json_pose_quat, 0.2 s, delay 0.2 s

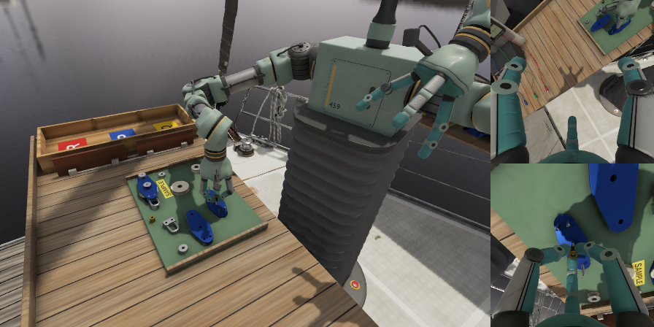R 457 -191 908, -2 -1 -100, 34 -94 0, 9, tips 0 -11 145, 11 7 145, -12 7 146. L 357 182 1256, 52 -28 -81, -39 -92 7, 142, tips 0 82 147, 71 -41 147, -71 -41 147. Base. Camera 870 279 1465, -62 -54 -57, -68 73 5
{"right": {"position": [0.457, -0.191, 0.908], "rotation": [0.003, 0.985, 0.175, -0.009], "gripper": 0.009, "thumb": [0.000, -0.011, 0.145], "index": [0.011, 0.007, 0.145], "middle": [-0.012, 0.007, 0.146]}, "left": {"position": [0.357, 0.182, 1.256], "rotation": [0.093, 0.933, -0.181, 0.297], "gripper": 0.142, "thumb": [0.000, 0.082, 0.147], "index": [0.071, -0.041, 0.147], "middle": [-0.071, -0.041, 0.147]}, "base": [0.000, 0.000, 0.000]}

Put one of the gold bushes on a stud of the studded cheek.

{"right": {"position": [0.457, -0.191, 0.895], "gripper": 0.000, "thumb": [-0.001, -0.005, 0.142], "index": [0.003, 0.002, 0.141], "middle": [0.000, 0.000, 0.140]}}
